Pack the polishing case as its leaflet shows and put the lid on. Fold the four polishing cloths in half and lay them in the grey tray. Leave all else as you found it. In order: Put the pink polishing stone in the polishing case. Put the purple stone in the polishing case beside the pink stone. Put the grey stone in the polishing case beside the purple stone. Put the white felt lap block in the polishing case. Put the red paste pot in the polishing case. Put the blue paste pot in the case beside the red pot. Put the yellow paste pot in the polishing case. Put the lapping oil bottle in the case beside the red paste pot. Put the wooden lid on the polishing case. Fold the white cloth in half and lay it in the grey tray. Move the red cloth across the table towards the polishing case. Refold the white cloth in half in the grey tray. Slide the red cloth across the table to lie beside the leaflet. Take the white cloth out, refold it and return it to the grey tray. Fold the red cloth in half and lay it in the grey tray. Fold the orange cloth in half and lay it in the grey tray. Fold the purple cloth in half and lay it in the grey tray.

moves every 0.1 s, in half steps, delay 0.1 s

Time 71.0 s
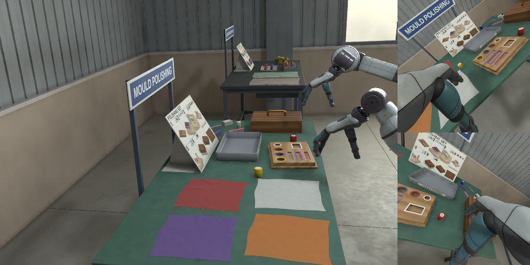C518 R646633745499600499409500542119t521486652i530630654m506630655e723595837 L626647605500600500591500458119t521513652i530370654m506370654e720669550

hold
B504501500
B513502500
B527504500
B541507500
B552509500
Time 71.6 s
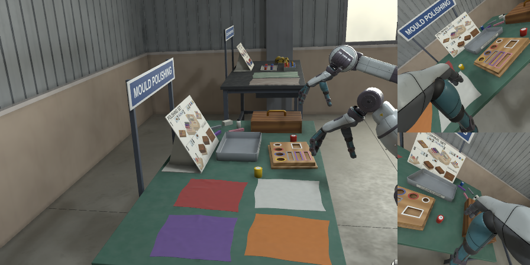C518 R641633746499600500409499542119t521486652i530630654m506630655e718595838 L620646607499600500591501458119t521514652i530370654m506370654e716669551

B560510500
B565511500
B568511500
B566511501
B561510501
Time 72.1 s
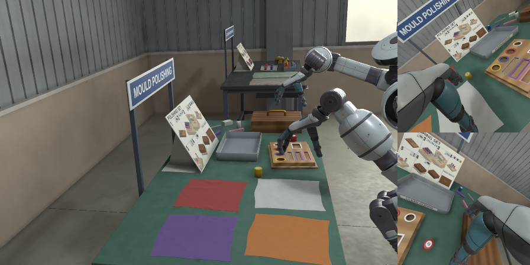C518 R609633755499600499409500542119t521486652i530630654m506630655e689595846 L589647615500600500591500458119t521514652i530370654m506370654e687669559

B553509500
B543507500
B530505500
B516503500
hold
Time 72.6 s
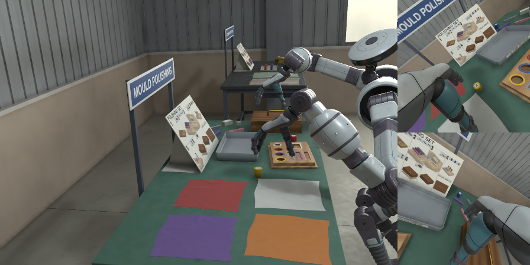C518 R586634761500600499409500542119t521486652i530630654m506630655e665595853 L566648621500600500591500458119t521514652i530370654m506370654e662669566

hold
hold
hold
hold
hold
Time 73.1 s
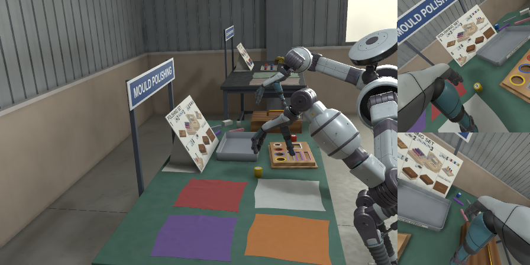C518 R587633761499600499409500542119t521486652i530630654m506630655e664595853 L567647621500600500591500458119t521514652i530370654m506370654e661669566

hold
hold
hold
hold
R492504504500504500500t500502501i500498501m500498500
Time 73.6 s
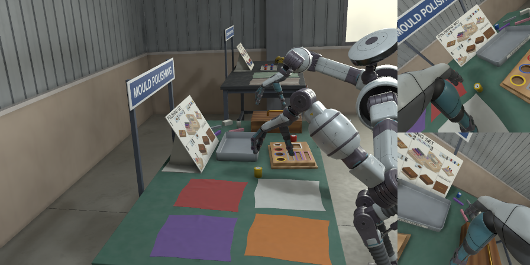C518 R587633761499600499409500542119t521486652i530630654m506630655e664595853 L567647621500600500591500458119t521514652i530370654m506370654e661669566

R485506511500508500500t500505501i500495501m500494500
R477510518500512500500t500508501i500492501m500491500
R468512524500514500500t500510501i500491500m500490500
R459516530500520500500t500510500i500490500m500490500
R452518537500524500500t500510500i500490500m500490500e486506488
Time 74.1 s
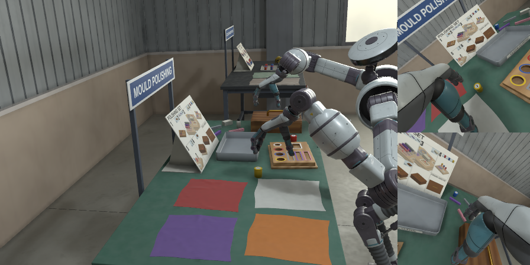C518 R581636765500600499413500549102t522497653i530618655m506619654e662596852 L567647621500600500591500458119t521514652i530370654m506370654e661669566

R448520539500526500500t500510500i500490500m500489500e486504488
R447520541502526501500t500511500i500490500m500489500e485506487
R445520540502526501500t500511500i500490500m500489500e483506486
R444520541502526501500t500510500i500490500m500489500e479506481
R444520541502526501500t500510500i500489500m500489500e479508481
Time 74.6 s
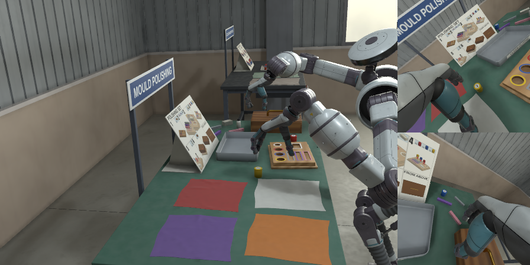C518 R568640775500600499426501568068t522513653i530602655m506602655e659598850 L567647621500600500591500458119t521514652i530370654m506370654e661669566

R446524543502526501500t500509500i500490500m500494500e478512480
R444524541502528501500t500508500i500495500m500495500e479514481
R444522541502528501500t500502500i500497500m500496500e477508477
R446532538502526501500t500502500
R449540538502522501500t500505499i500494499
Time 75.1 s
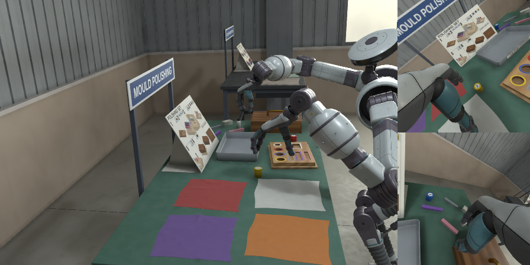C518 R554646786500600499444501583047t522524653i530591655m506591654e653601844 L566647621500600500591500458119t521514652i530370654m506370654e661669566

R457552533502520501500t500501500i500499500
R462558530502516501500i500501500
R471564524502512501500t500499500e489532492
R479566517502508501500e492530494
R488562511e496530499
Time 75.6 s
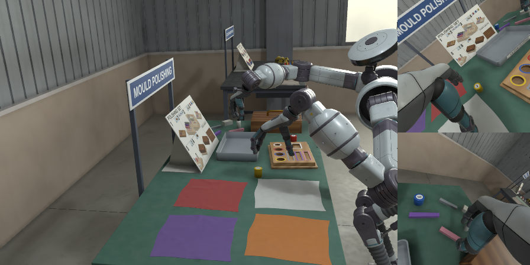C518 R545660793501600500457500590044t522526653i530590655m506590654e648608840 L566647621500600500591500458119t521514652i530370654m506370654e661669566

R493550507e499526502
R497540505e500520503
R498526503e500508500
R500514500e498504499
hold
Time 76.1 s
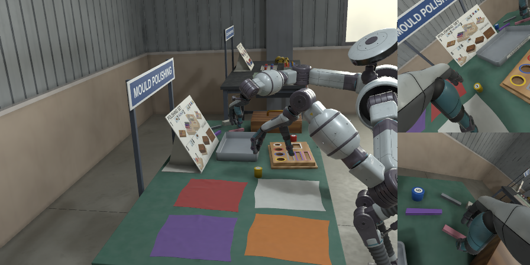C518 R543670795500600500458500591044t522526653i530590655m506590654e647613840 L567647621500600500591500458119t521514652i530370654m506370654e661669566

hold
hold
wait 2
R500504500
R500508500
R500512500
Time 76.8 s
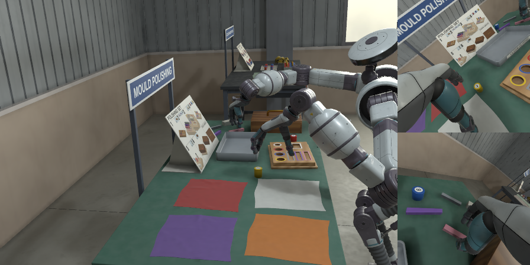C518 R543671795500600500458500591044t522526653i530590655m506590654e647614840 L567647621500600500591500458119t521514652i530370654m506370654e661669566

R500512500
R498512499
R498510499
R500512500
R500512500
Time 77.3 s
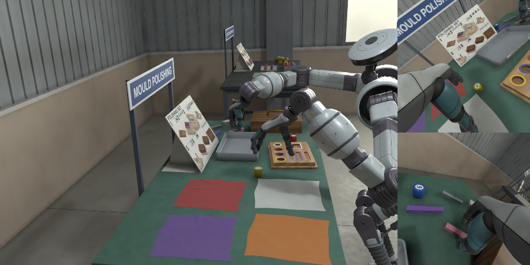C518 R543674795500600500458500591044t522526653i530590655m506590654e647615839 L567647621500600500591500458119t521514652i530370654m506370654e661669566

R500512500
R500510500
R500512500
R500512500
R500510500
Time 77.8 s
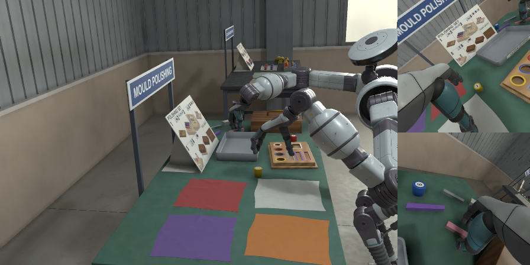C518 R543677795500600500458500591044t522526653i530590655m506590654e647617840 L567647621500600500591500458119t521514652i530370654m506370654e661669566

R500508500
hold
R500504500
R500504500
hold
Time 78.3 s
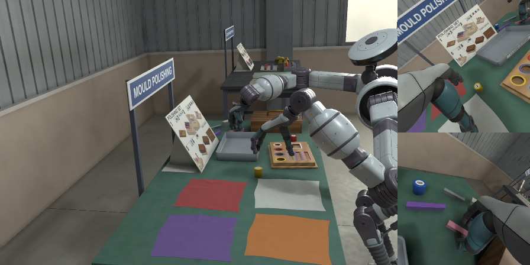C518 R543678795500600500458500591044t522526653i530590655m506590654e647618840 L567647621500600500591500458119t521514652i530370654m506370654e661669566

R500504500
hold
R500500500
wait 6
Rt500503500i500496500m500496500
Rt500505500i500495500m500495500
Ri500495500m500495500
Rt500504500i500495500m500495500
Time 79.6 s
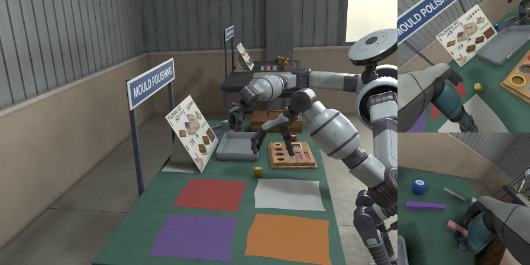C518 R543678795500600500458500591038t522528653i530588655m506587654e647618840 L567647621500600500591500458119t521514652i530370654m506370654e661669566

Rt500503500i500495500m500495500
Rt500503500i500494500m500495500
Rt500503500i500494500m500495500
Rt499504500i500494500m500495500
Ri500494500m500495500
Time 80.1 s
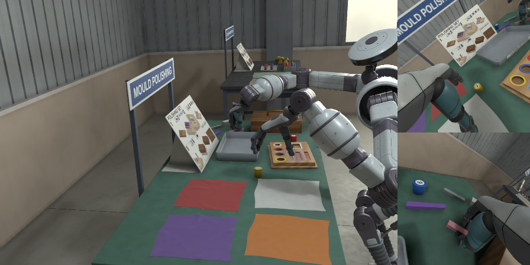C518 R543678795500600500458500591026t522533653i530580655m506579655e647618840 L567647621500600500591500458119t521514652i530370654m506370654e661669566

Rt500504500i500493499m500495500
Rt500504500i500493499m500495500
Rt500504500i500494500m500495500
Rt500499500i501500500m500495500
Rt500503499i500498499m500499499
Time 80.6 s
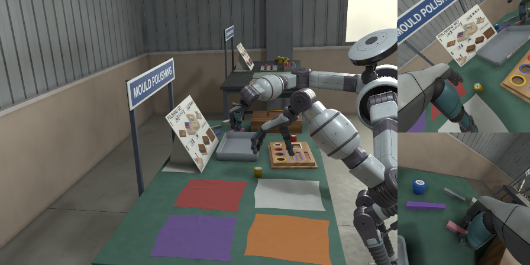C518 R543678794500600500458500591014t521538653i530572655m506572655e647618840 L567647621500600500591500458119t521514652i530370654m506370654e661669566

Rt501509498i500495498m500498499
Rt501515496i499492497m500498498
Rt501515496m500496498
Ri500491497m500495498
hold
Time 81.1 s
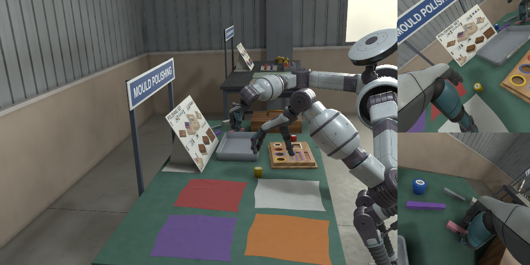C518 R543678794500600500458500591011t521539653i530571654m506571654e647618840 L567647621500600500591500458119t521514652i530370654m506370654e661669566

hold
R500494500
R500484500
R500470500
R500460500
R500446500
R500436500e503468500
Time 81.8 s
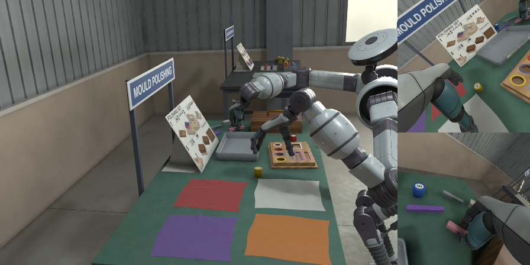C518 R543674795500600500458500591011t521539653i530571654m506571655e647616840 L566647621500600500591500458119t521514652i530370654m506370654e661669566

R502424497e502456497
R506418487500498500500e504456498
R521426463500492500500e504462498
R535448439498484499500e504466498
R544470423500480500500e505448493
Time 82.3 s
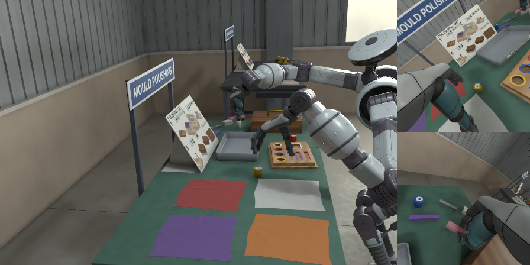C518 R545656792500600500456500590011t521539653i530571654m506571655e648607839 L567647621500600500591500458119t521514652i530370654m506370654e661669566

R548490417500480500500e503456492
R551500413500480497500e499474492
R549502412500480497500e494492488
R551502413498480499500e490498486
R549502412498478499500e490492483
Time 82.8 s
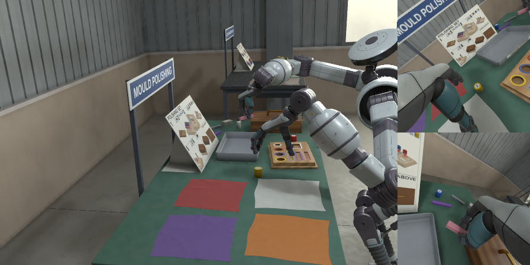C518 R557652771500600500441500581011t521539653i530571654m506571655e648599837 L567647621500600500591500458119t521514652i530370654m506370654e661669566

R551500413498478499500e493462475
R551502413498478499500e492458473
R551500413498480499500e487472469
R549502412498480499500e483490471
R548502414498478499500
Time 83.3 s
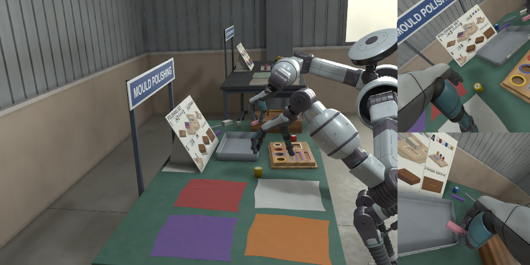C518 R569653749500600500427500569011t521539653i530571654m506571655e646593832 L567647621500600500591500458119t521514652i530370654m506370654e661669566

R549500412498478499500
R551500413500478497500
R551500413500480500500e478494458
R551502413500480500500e479488456
R551502413498478499500e479492453
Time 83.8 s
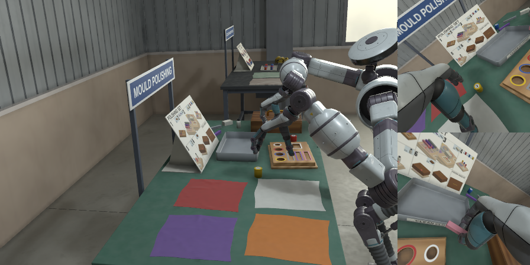C518 R582653727500600500416500554011t521539653i530571654m506571655e640592823 L567647621500600500591500458119t521514652i530370654m506370654e661669566

R549500412498478499500e478492451
R550502415498480499500
R549502412500480500500
R549502412500478500500
R551500413498478499500t502514496i499491497e488470438
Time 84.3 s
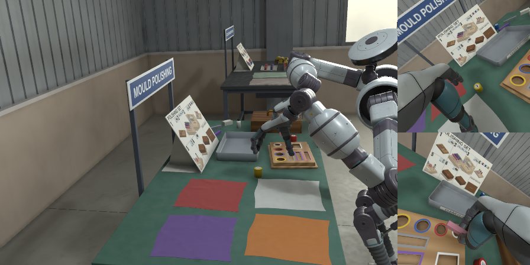C518 R594654706500600500408500538011t521539653i530571654m506571655e635590810 L567647621500600500591500458119t521514652i530370654m506370654e661669566

R550500415498480499500e496446436
R550500415498480499500e494458432
R551504413498478499500e488484433
R545516422498480499500e485504438
R537530433500484500500
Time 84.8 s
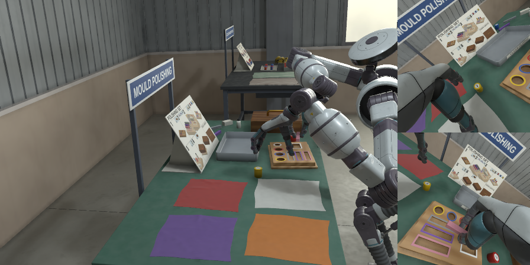C518 R607654684500600500402500521011t521540653i530571654m506571655e632583793 L567647621500600500591500458119t521514652i530370654m506370654e661669566

R528544453500488500500
R518552471e480550476
R509548487498496499500e483552493
R503542495
R500528500
